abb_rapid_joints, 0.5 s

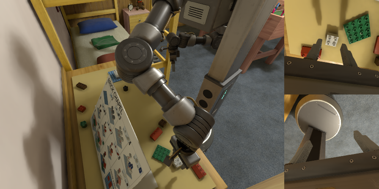R joints -2 -4 -53 97 -9 -110 20, 230 16 21, -11 -14 -98, 67 -74 3, 110. L joints -37 64 -119 81 66 -17 -23, -263 539 56, 0 -1 -100, 97 -26 0, 49. Torso joints 856. Base. Camera -339 788 665, 54 -43 -72, -64 -77 -1
T_ROB_R: MoveAbsJ [-1.7,-3.9,-53.1,97.4,-9.2,-110.1,20.2], vmax, fine, tool0;
T_ROB_R: g_MoveTo 110.0;
T_ROB_L: MoveAbsJ [-36.8,64.0,-119.2,81.2,66.2,-16.9,-22.6], vmax, fine, tool0;
T_ROB_L: g_MoveTo 49.4;
Set_torso [855.7];
Set_base [0.0,0.0,0.0];

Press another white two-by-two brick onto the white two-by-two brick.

T_ROB_L: MoveAbsJ [-35.8,62.4,-118.1,77.7,63.1,-16.8,-20.1], vmax, fine, tool0;
Set_base [0.1,0.0,0.0];
